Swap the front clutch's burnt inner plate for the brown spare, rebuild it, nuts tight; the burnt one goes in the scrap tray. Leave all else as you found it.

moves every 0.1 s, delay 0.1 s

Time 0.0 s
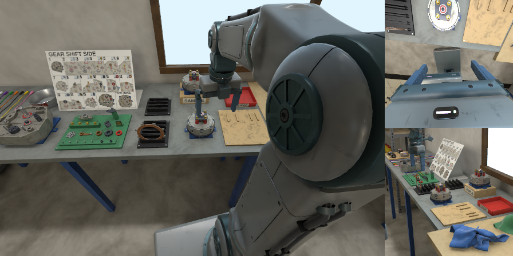C546 R520594362500600501597500524110e528518276 E487546

hold
B500500498
B500500492
B500500484
B500500474
R501500500 B500500467
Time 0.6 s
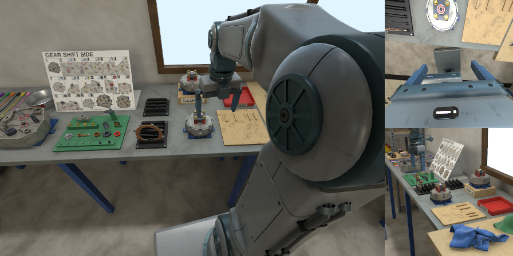C546 R520594362500600501597500524110e528518276 E487546

B500500460
B500500453
B500500446
B500500441
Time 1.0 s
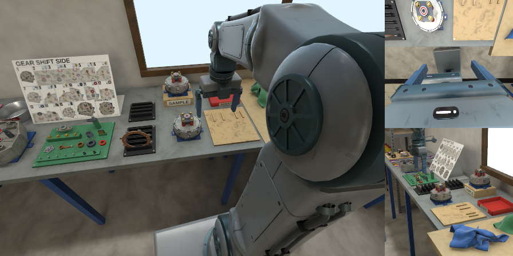C546 R520594362500600501597500524110e529518276 E487546

B500500436
B500500430
R501500500 B500500425
B500500422
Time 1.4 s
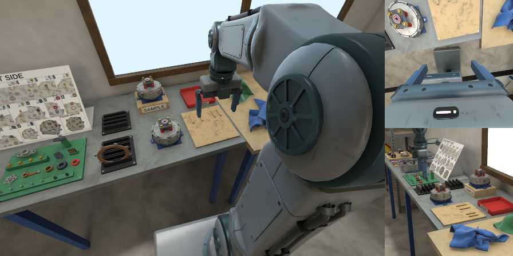C546 R520594362500600501597500524110e529518276 E487546

B500500420
B500500417
B500500415
B500500414
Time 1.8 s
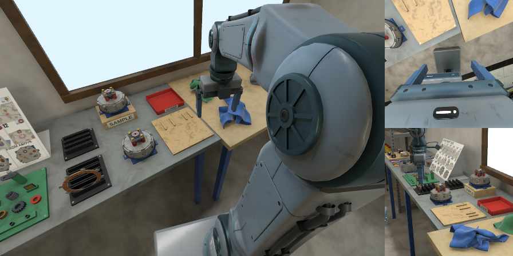C546 R520594362500600501597500524110e529518276 E487546

B500500415
B500500416
B500500418
B500500421
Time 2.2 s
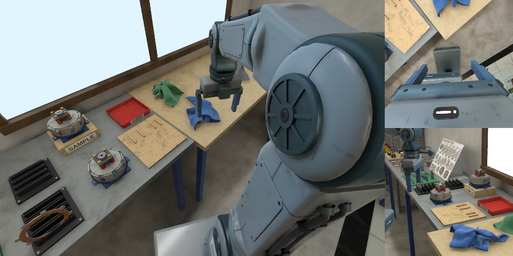C546 R520594362500600501597500524110e529518276 E487546

B500500424
B500500428
B500500433
B500500439
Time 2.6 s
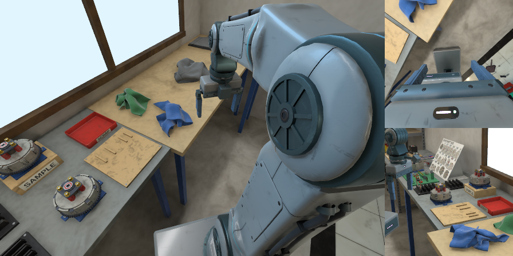C546 R520594362500600501597500524110e529518276 E487546

B500500445
B500500451
B500500458
R499500500 B500500465
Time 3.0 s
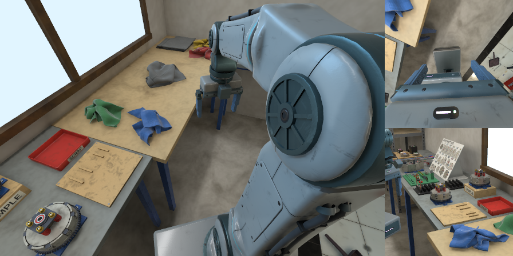C546 R520594362500600501597500524110e528518276 E487546

B500500473
B500500481
B500500489
R499500500 B502500496
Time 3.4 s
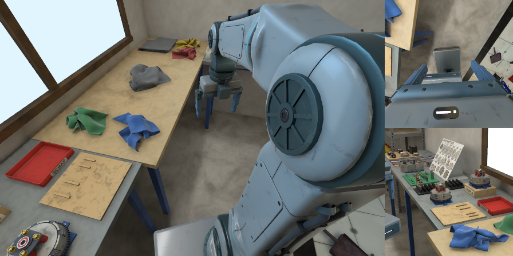C546 R520594362500600501597500524110e528518276 E487546

B512500500
B528500501
B540500501
B543500501
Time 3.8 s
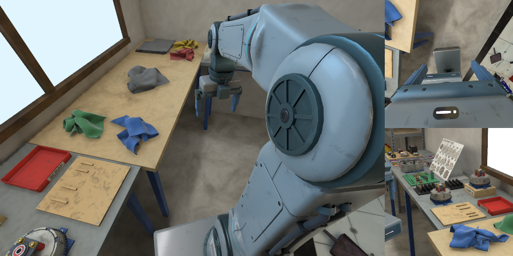C546 R519594362500600501597500524110e528518278 E487546

B536500501
B521500500
B506500503
B498500511
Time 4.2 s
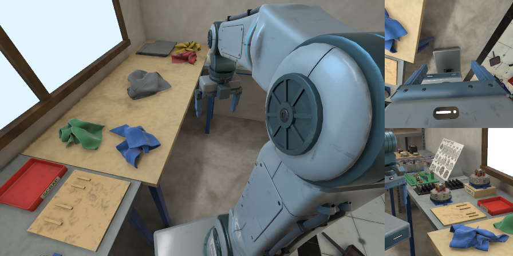C546 R520594362500600500597500524110e528518275 E487546

B498500523
B499500536
B500500546
B500500555
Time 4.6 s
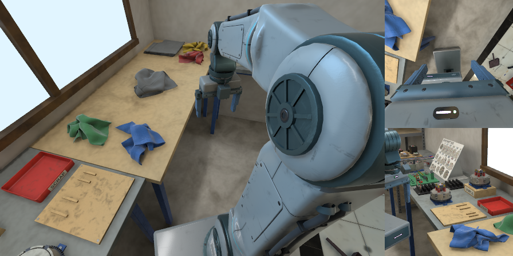C546 R520594362500600501597500524110e528518275 E487546

R499500500 B500500563
R499500500 B500500569
B501500574
B501500578
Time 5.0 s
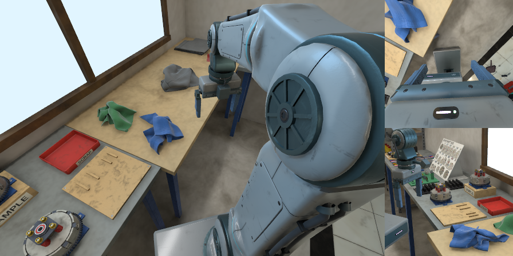C546 R519594362500600501597500523110e528518276 E487546

B500500580
B499500580
B500500579
B500500575
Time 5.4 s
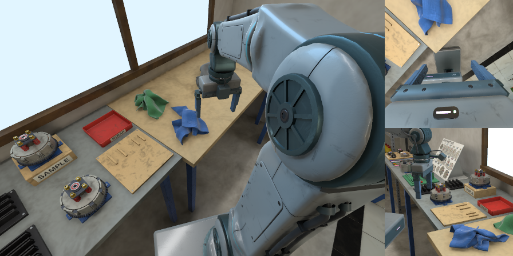C546 R519594362500600501597500524110e528518276 E487546

B500500570
B500500563
B500500555
B500500545
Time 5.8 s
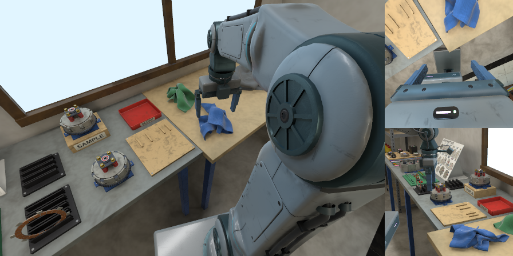C546 R519594362500600501597500524110e528518276 E487546

B500500535
R501500500 B500500524
B500500513
R501500500
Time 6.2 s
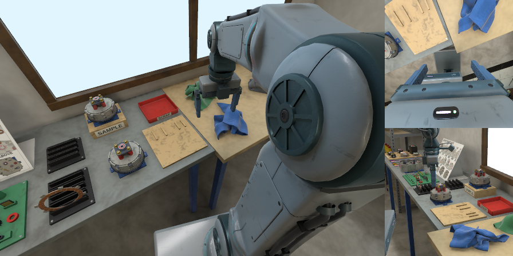C546 R519594362500600501597500524110e528518276 E487546

hold
hold
hold
B500500500 E508500
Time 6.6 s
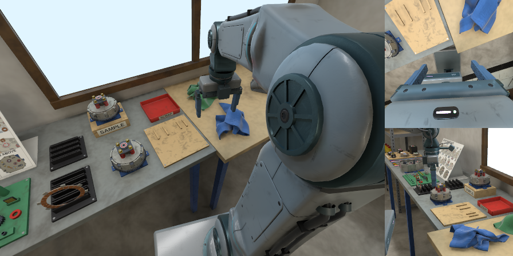C546 R520594362500600501597500524110e528518276 E487546

E532500
E565500
E593501
E607501
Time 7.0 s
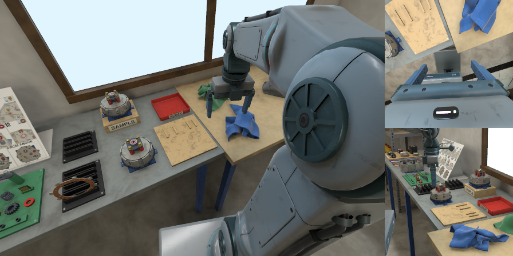C546 R540594357500600501600500508110e535518270 E496546

E600501
E574500
hold
hold
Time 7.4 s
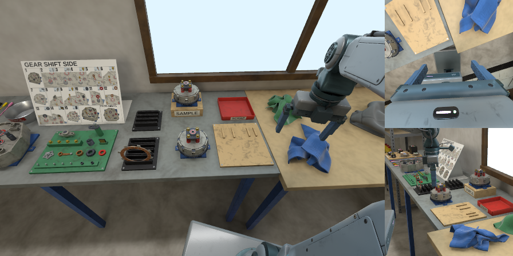C546 R585594332500600500595500469110e547518254 E518546

hold
hold
hold
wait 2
R491501504500499500460
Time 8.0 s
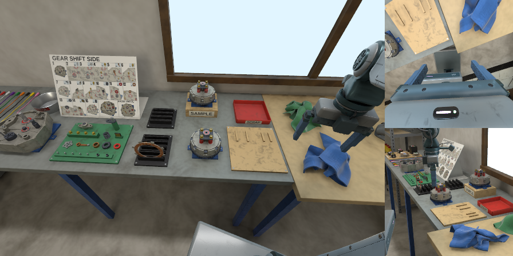C546 R589594329500600500594500465110e548518252 E521546

R480503509500498500460
R468506515500496500460
R460507519500495500460
R455508521500495500469
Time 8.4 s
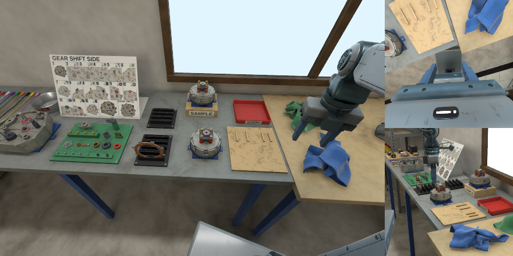C546 R579595333500600500595500469048e547518253 E521546

R453508522500495500500
R453508522500495500500
R453508522500495501500
R454508522500494501500
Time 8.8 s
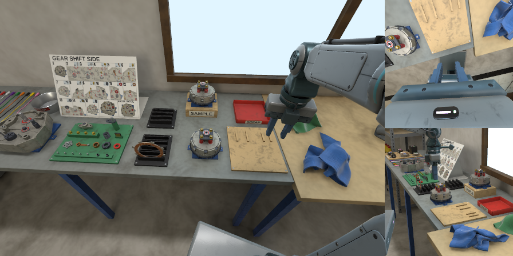C546 R559599343501600500597499476031e547519259 E521546

R454508522500494500500
R453508522500495500500
R453508521500495500500
R454508521501495501500
